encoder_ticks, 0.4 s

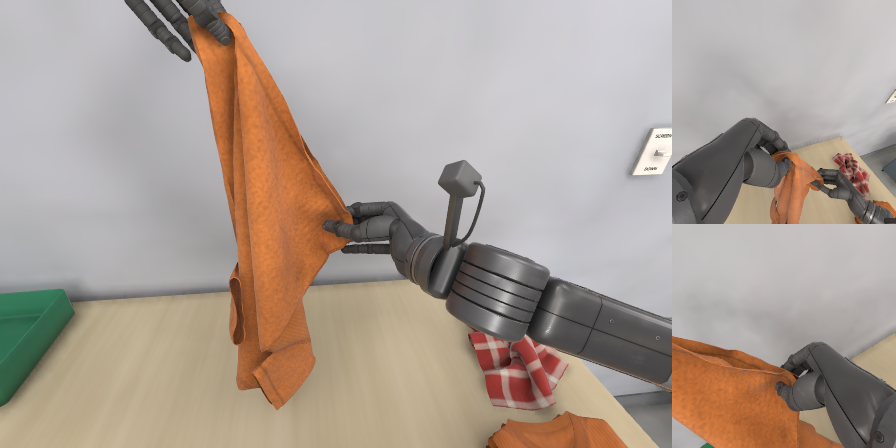R joints 76 47 -61 129 26 -59 142, 504 -44 370, 41 89 -21, 91 -42 0, 0, tips 17 46 122, 22 60 126, 4 57 124, -13 53 121, -27 55 109. L joints 129 30 -69 73 100 -85 67, 490 64 598, 0 -60 -80, -100 0 0, 0, tips 15 -47 121, 20 -60 126, 4 -56 124, -12 -53 121, -28 -54 109. Torso joints 275. Base. Head -6 26. Camera 112 -10 592, 87 -9 -49, -10 -99 1
2916,2585,1353,3517,2349,1381,3667,0,17,46,122,22,60,126,4,57,124,-13,53,121,-27,55,109,3513,2386,1265,2876,3181,1081,2808,0,15,-47,121,20,-60,126,4,-56,124,-12,-53,121,-28,-54,109,275,0,0,2048,1982,2342

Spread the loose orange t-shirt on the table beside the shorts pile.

3078,2662,1325,3450,2684,1413,3425,0,19,67,111,20,41,119,4,51,122,-13,53,121,-27,54,109,3504,2409,1264,2895,3182,1071,2795,0,19,-67,111,20,-42,118,4,-49,121,-12,-53,121,-28,-54,109,275,0,0,2048,1982,2342
